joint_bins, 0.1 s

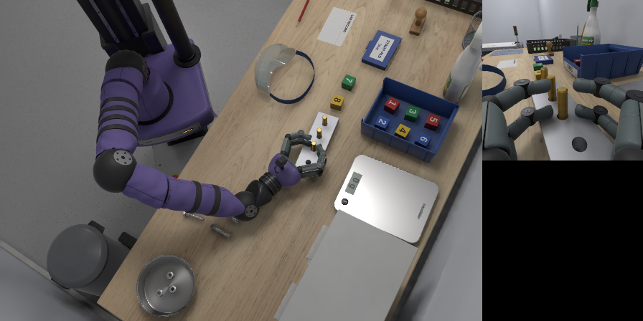R joints 10 67 51 102 56 53 -52, 390 436 51, -46 89 -4, 89 46 0, 23, tips 18 -20 130, 18 19 130, -18 22 131, -18 -20 130. Torso joints 491. Camera 895 292 1213, -41 -5 -91, 24 96 -16

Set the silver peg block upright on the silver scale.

129 126 129 129 128 129 129 46 128 128 128 128 128 128 128 128 128 128 128 128 128
